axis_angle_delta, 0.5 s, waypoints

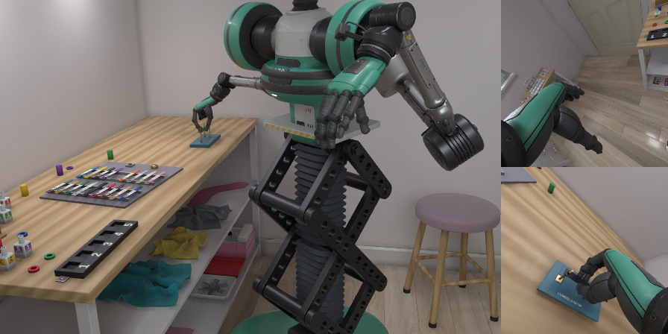R -117 -752 66, 0 -4 -100, 63 -77 3, 9, tips 16 35 124, 24 59 125, 7 58 125, -10 43 56, -22 41 51. L 321 404 333, 0 0 -100, -100 0 0, 96, tips 15 12 123, 21 -106 124, 4 -106 125, -13 -107 122, -28 -104 102. Base. Camera 1012 1027 576, -58 -75 -31, -79 62 -4

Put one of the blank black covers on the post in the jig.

right position: 0.1 0.0 -3.2; rotation: -0.67 0.74 -0.01 7.1; gripper: 0.0; thumb: 0.2 1.6 -0.6; index: -0.1 -0.8 -0.3; middle: -0.1 -0.8 -0.3; ring: 0.0 0.0 0.0; little: 0.1 -0.1 0.1
left position: 0.0 0.0 0.0
base: 0.0 0.0 0.0
